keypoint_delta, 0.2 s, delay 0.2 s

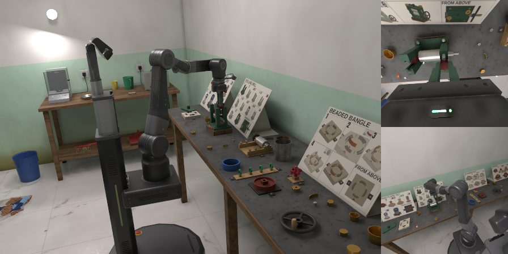R 136 503 1898, 0 100 0, 26 0 -96, 19. Base. Camera 688, -2 32 95, 100 8 0

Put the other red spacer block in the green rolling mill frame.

R500517500505500482495500518 B500500500
